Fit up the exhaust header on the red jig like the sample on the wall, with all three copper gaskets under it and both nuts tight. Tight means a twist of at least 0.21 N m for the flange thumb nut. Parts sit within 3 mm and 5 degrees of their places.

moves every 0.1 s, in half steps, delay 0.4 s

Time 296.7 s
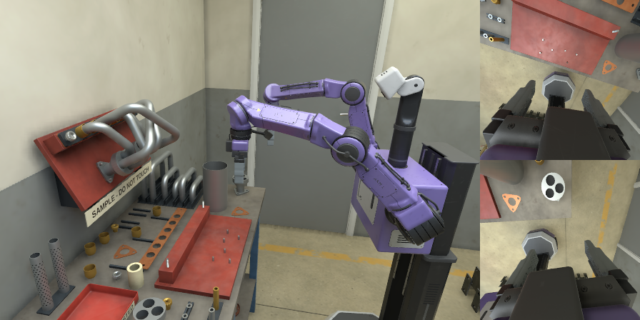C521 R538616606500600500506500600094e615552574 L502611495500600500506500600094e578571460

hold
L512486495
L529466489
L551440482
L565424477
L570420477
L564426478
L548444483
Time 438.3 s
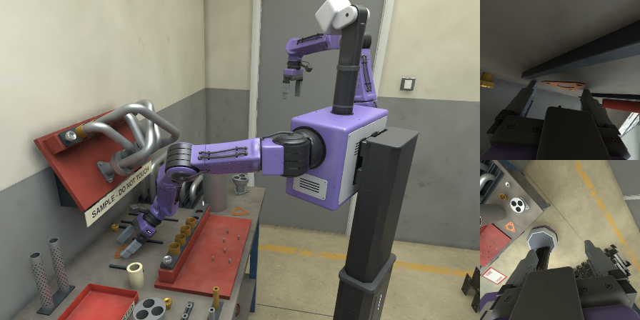C521 R564570633500600500566500575094e604506560 L398681488431563466545500410088e463584456

hold
L500500500500500500460
L500500500500500500460
L500500500500500500460
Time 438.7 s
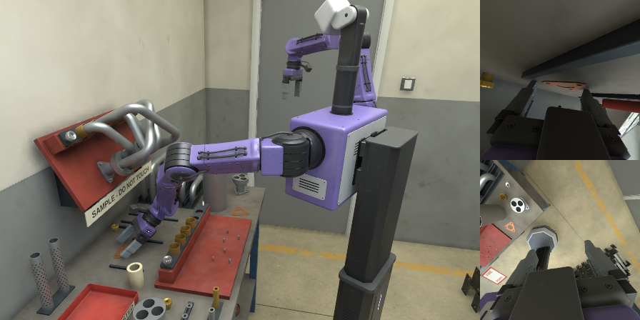C521 R563570633500600500566500575094e604506560 L398681488431564466545500411088e463584456

L502500501500500500490
L502500501500500500490
L500500500500500500490
L500500500
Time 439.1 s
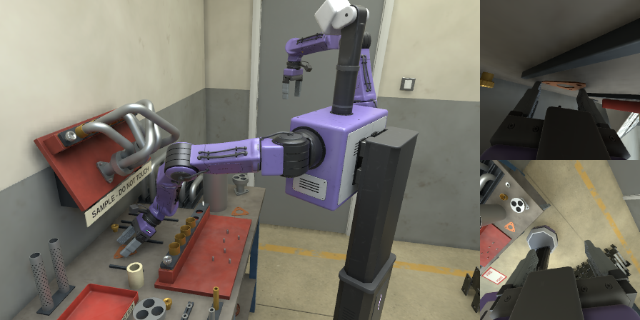C521 R563570633500600500566500575094e604506560 L398681488431564466545500411072e463584456

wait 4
L500486500
L503468499500498500500
L511436497504494497500
L523412496506486497500e496444454
Re500500500 L541402493512476495500e498442446
L556406490515468494500
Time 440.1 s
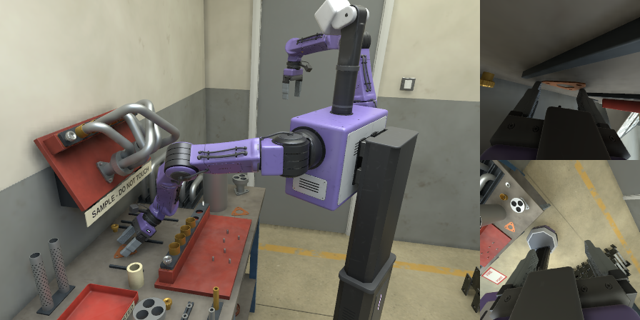C521 R563570633500600500566500575094e604506560 L399680488431564466545500410072e463584456

L570416489517462494500
L583426486516460495500
L593434485516458495500
L600440484514458496500e508462465
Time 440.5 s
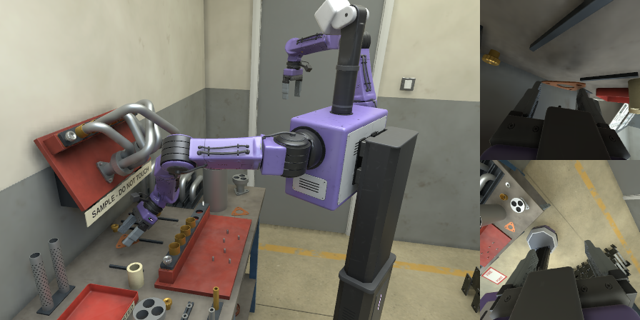C521 R563570633500600500566500575094e604506560 L402667487435567464551503414072e462576450

L604448485514456496500e507468474
L605454483511456497500e507470479
L607460484509456496500e507470488
L607466484506456497500
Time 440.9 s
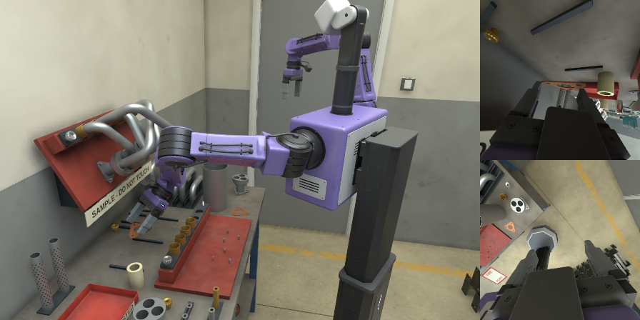C521 R563570633500600500566500575094e604506560 L413657486444571459566509425072e462568443

L606470486503454495500
L606474486501454494500
L606480486500454491500
L605484487499456490500e505472516
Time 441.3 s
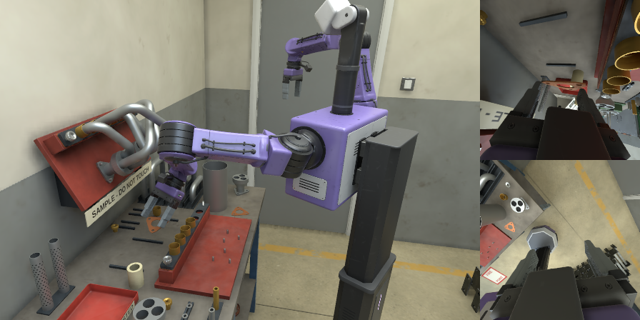C521 R563570633500600500566500575094e604506560 L429649483455576453581512443072e464563439

L604492489496456491500e503478524
L602502490494456490500
L600514493491458491500
L596526496490458490500
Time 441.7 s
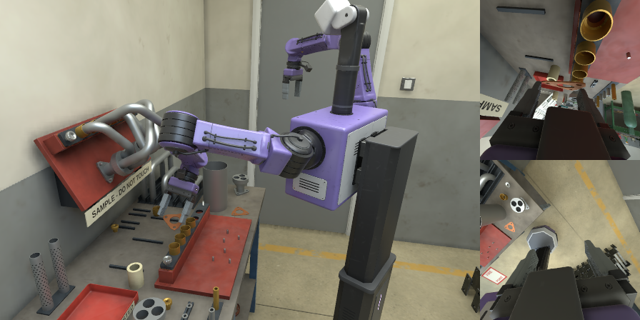C521 R563570633500600500566500575094e604506560 L448645481471578445594511466072e465558440

L593534497487458491500
L591540497487458491500e494518552
L586544497484458491500e493530553
L583550498483460493500
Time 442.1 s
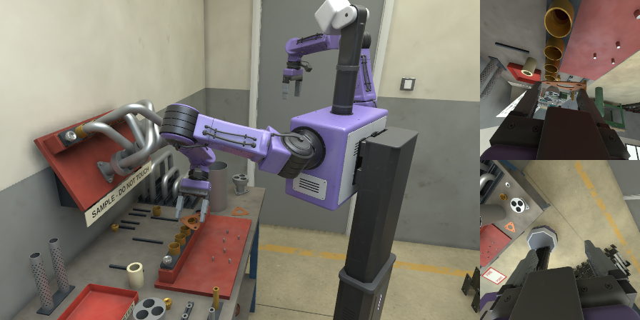C521 R563570633500600500566500575094e604506560 L463645479488577438599505488072e465555444

L576560499482462495500
L566570500482462495500
L550580500484470496500e496564548
L534582500488478498500e497570542
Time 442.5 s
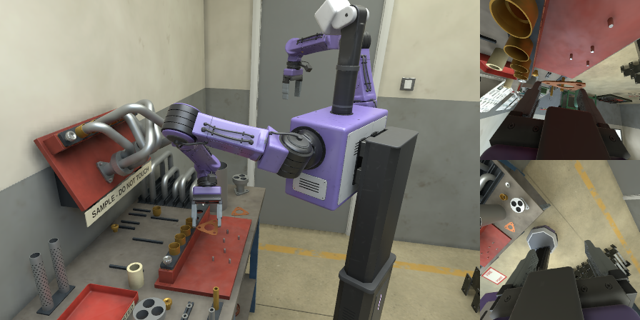C521 R563570633500600500566500575094e604506560 L476651479504573432600501507072e464556452

L521562500
hold
hold
L503504499
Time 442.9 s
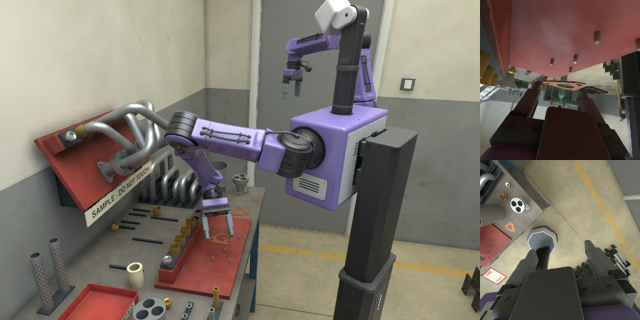C521 R563570633500600500566500575094e604506560 L487662479522565427596500529072e464564462

L500502500500498500500
L500500500
hold
hold
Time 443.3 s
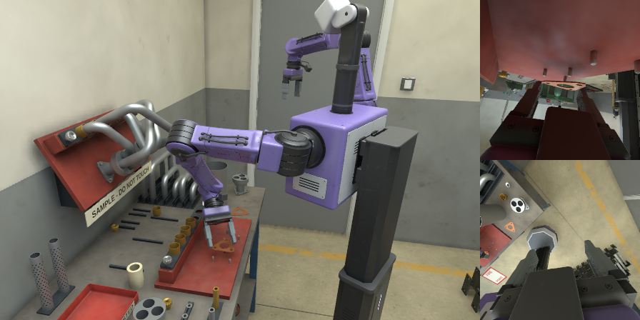C521 R563570633500600500566500575094e604505560 L489669478524563427595501532072e463570465

hold
hold
L500502496
L498504492
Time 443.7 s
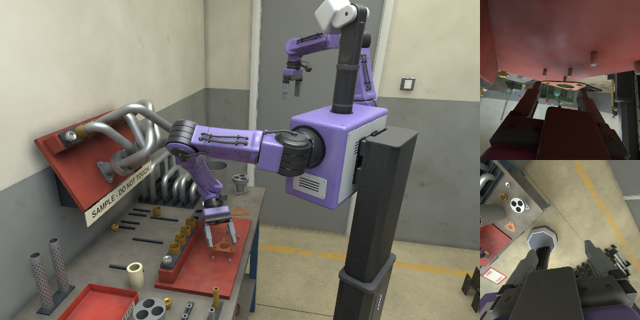C521 R563570633500600500566500575094e604505560 L489669478525563427594500533072e463571465

L498506487
L496506486
L497506485
L497506485
L499506486501502498500
L498504487
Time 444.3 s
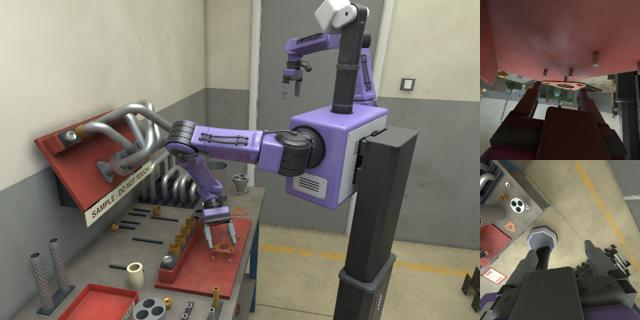C521 R563570633500600500566500575094e604505560 L489669478525563427594501533072e463571464

L496504486
L496506486
L498508487
L499510490
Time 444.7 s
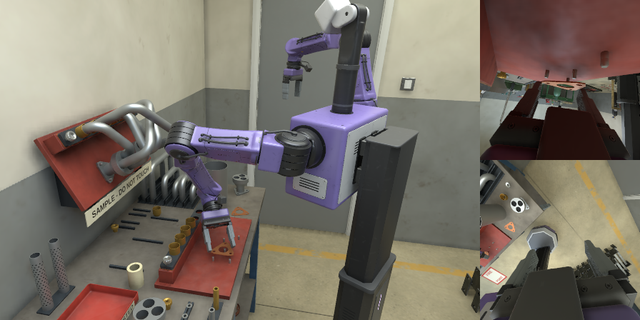C521 R563570633500600500566500575094e604505560 L488670475525563427594500533072e463571463

L499512493
L499514497
L501516498
L500516500502500501500
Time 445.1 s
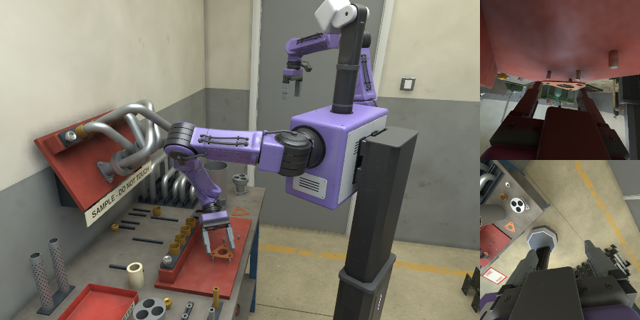C521 R563570633500600500566500575094e604505560 L488671473525563427595500532072e463571461

L500516500
L500516500
L500516500e500516500
L500514500
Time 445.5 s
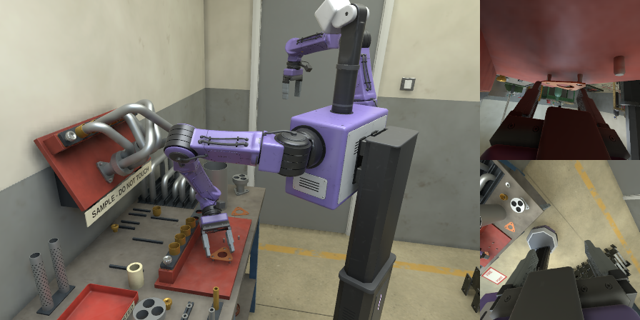C521 R563570633500600500566500575094e604505560 L488673472525563427595500532072e463573462

L500510500
hold
L500500500
hold
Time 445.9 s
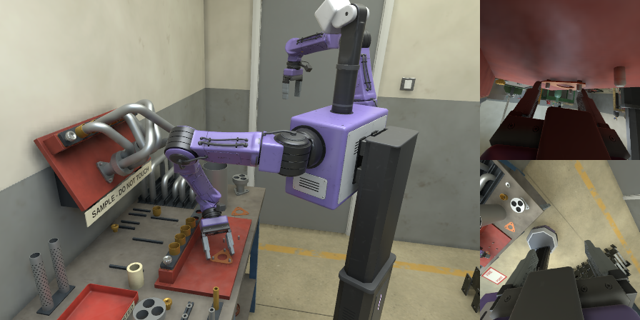C521 R563570633500600500566500575094e604505560 L488676472525564427595500532072e463575462

hold
hold
hold
hold
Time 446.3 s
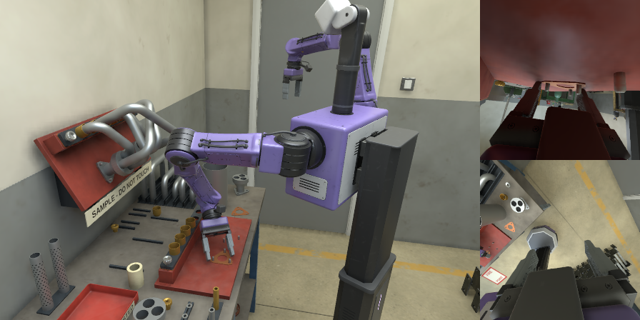C521 R563570633500600500566500575094e604505560 L488677472525564427595500532071e463576462

L500500500500500500514
L500500500500500500509
hold
hold
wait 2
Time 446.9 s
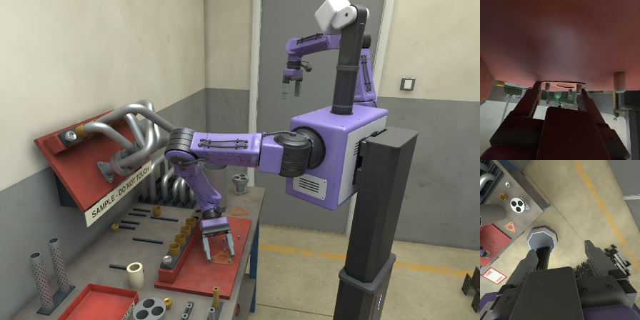C521 R563570633500600500566500575094e604505560 L488677472525564427595500532083e463576462

Le499508493
Le497522476
Le496536457
Le498550449
Le500550445
hold
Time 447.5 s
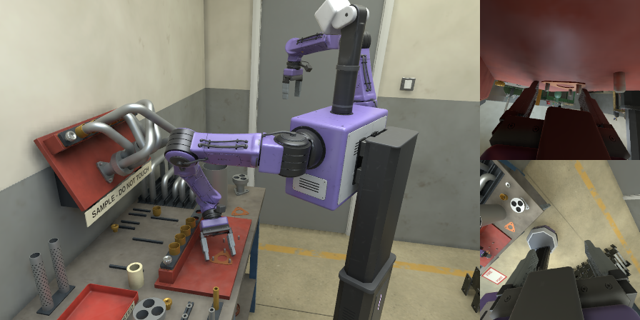C521 R563570633500600500566500575094e604505560 L488677472525564427595500532080e463576462

hold
hold
hold
hold
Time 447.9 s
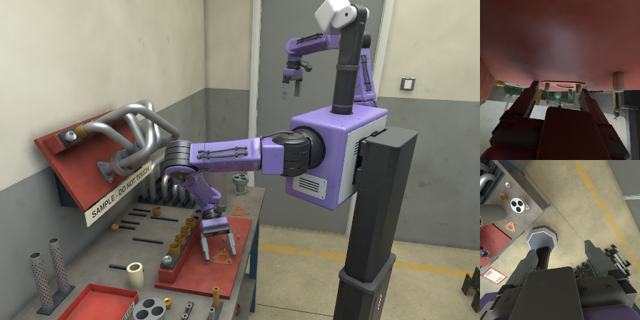C521 R563570633500600500566500575094e604505560 L488677473525564427595500532080e462582455

hold
L500482500
L500466500
L497458496
L494460490e498480474
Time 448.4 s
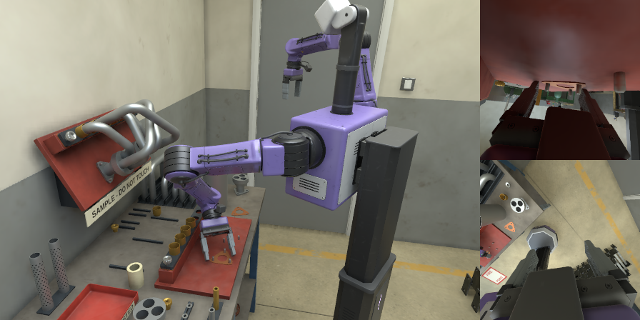C521 R563570633500600500566500575094e604505560 L488677472525564427595500532080e462584452

L480462466504500502500
L464460441507500504513
L451458416513500505500
L442458397518500508500e537474338
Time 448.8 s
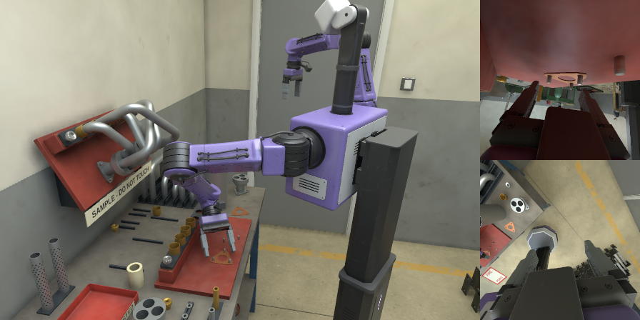C521 R563570633500600500566500575094e604505560 L487672472524564427595500532080e462581451

L438460388520500509500e558486320
L438460386521500512500e584504315
L435464386524500511500
L430468386524500511500
